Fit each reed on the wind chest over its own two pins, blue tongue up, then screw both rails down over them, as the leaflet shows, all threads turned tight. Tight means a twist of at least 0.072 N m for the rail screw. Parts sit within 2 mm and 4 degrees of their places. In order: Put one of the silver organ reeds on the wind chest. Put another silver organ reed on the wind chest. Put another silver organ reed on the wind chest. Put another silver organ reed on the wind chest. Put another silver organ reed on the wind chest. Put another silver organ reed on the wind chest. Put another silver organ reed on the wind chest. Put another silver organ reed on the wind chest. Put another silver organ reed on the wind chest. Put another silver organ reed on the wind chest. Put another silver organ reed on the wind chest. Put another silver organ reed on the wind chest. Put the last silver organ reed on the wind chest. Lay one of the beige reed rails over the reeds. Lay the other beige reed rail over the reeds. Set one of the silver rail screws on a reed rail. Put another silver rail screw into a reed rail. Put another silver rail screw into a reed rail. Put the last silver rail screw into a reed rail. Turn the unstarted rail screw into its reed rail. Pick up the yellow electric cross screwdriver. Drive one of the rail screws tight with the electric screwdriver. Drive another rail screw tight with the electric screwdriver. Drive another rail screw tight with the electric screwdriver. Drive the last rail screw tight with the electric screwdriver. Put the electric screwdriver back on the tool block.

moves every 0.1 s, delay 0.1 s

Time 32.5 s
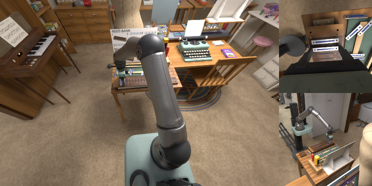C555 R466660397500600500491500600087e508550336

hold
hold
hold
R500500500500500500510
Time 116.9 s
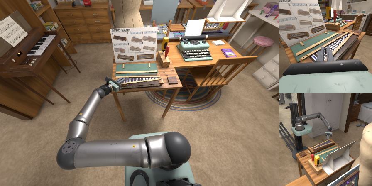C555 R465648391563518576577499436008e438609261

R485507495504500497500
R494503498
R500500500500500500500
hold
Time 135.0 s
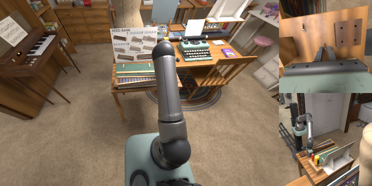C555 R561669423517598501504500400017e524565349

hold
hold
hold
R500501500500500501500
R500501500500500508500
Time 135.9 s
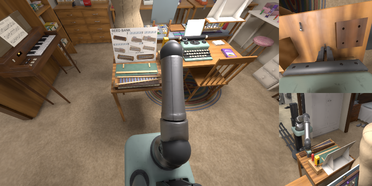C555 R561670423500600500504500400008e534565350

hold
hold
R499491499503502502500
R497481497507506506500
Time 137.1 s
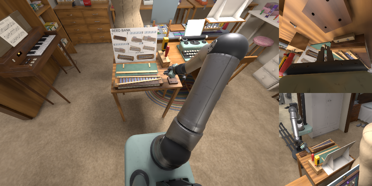C555 R554656416455567559443529423007e571546325

R493487489517511536500
R495489489515509534500
R497494492511506526500
R498499494508503518500
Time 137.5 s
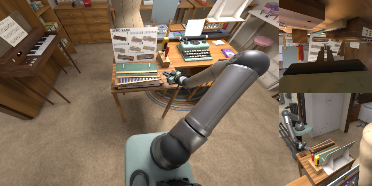C555 R550650411444520580419506441007e593561321

R498501497504501510500
hold
hold
hold
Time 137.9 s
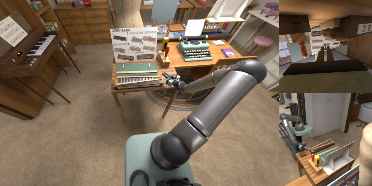C555 R550650410443509582418500443007e596565321

R488500484
R477501471
R482502477
R492504491
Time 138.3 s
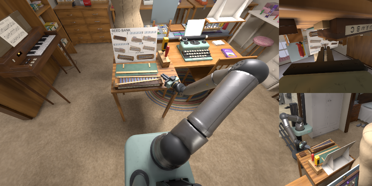C555 R545650404443509582418500443007e596563320

R497505498
R499505500
R500505500
R500505500
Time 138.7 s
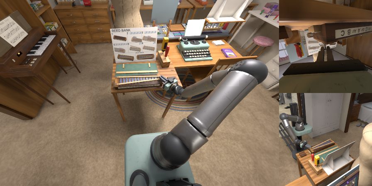C555 R543652401443509582418499443007e596565321

R500504500
hold
hold
hold
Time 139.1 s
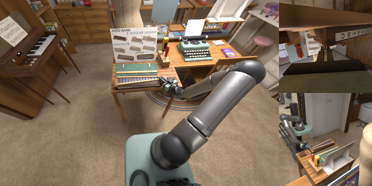C555 R543654401443509582418500443007e597566321

R500502500
R500504500500500500510
R500503500500500500507
R500499500
R500489500
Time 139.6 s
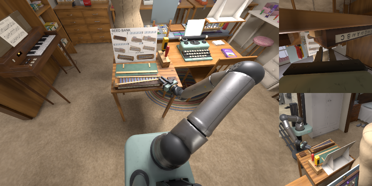C555 R542655401443509582418500443015e597567322

R501481502499500498507
R507481510495499489500
R514488520490497478500
R519501527487495471500
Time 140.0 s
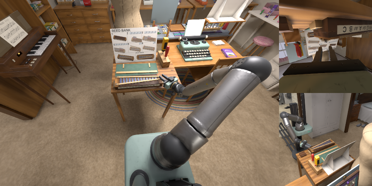C555 R544648403444515581418503442021e592558319

R523513531485494467500
R525518530483493467500
R525516528483491468500
R525515527484490471500
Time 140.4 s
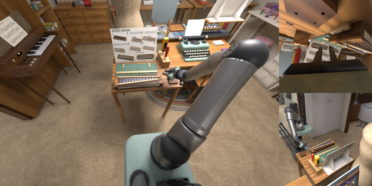C555 R553652415453557568432525431021e577546321

R523515526484489473500
R523515525482487473500
R525515526479485472500
R526515526477485474500
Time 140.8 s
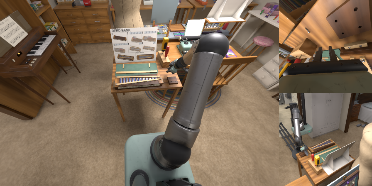C555 R564658427474586543457530415021e556550336

R525514524477485477500
R522512520479486480500
R516509513484490485500
R510507507489494491500
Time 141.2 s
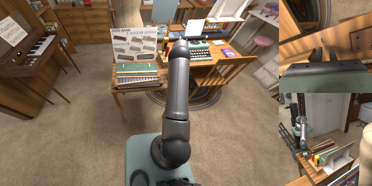C555 R575663438501600509486509401021e543573353

R504504503494497496500
R501502501
hold
hold
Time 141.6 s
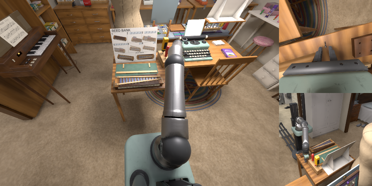C555 R578665440509600499492500400021e544585358

hold
R500504499500498500496
R501509499500496500500
R501512500
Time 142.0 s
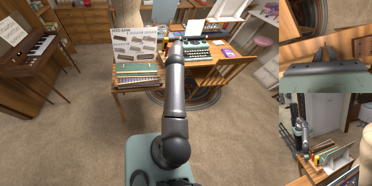C555 R578666440509600499494500400017e544585358

R500512499
R500508500
R500504500
hold
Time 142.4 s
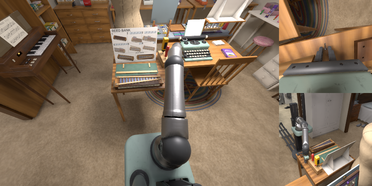C555 R578670440509600499496500400017e544586358

hold
R500500500500500500482
hold
hold
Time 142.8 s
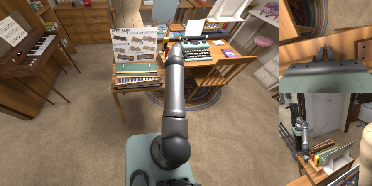C555 R578670440509600499496500400008e544587358

hold
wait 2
R497490498501500505500
R492480494502501511500
R482476486504502524500
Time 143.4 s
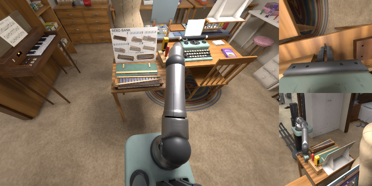C555 R577667439504600500495501400007e545585357

R472479480505503536500
R469480477505503542500
R468482477505503544500
R469483477504503544500
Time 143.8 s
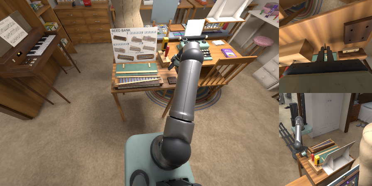C555 R565659431454588509489504401007e558572350

R471482477504502544500
R472483477504502543500
R476486478504501540500
R483492483503501531500
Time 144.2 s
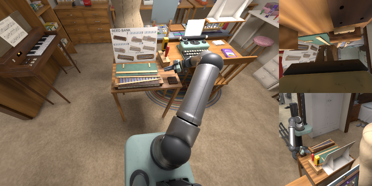C555 R552651421411544516484502401007e576573343

R490498490501500521500
R495500495501500510500
R499501498500500503500
hold
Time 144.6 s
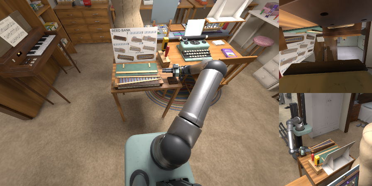C555 R549650417403519517483500402007e584581341

hold
hold
hold
R487501485e495485497
R476501472
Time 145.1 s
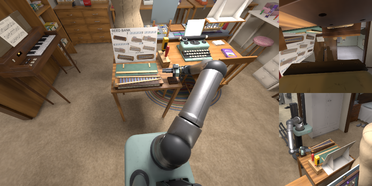C555 R548650416403519517483500401007e584581341

R481501478
R494504490
R499505497
R500504500
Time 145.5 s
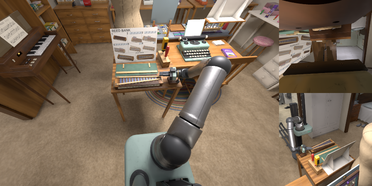C555 R541652408403519517483500401007e582574339

R500505501
R500506500
hold
hold
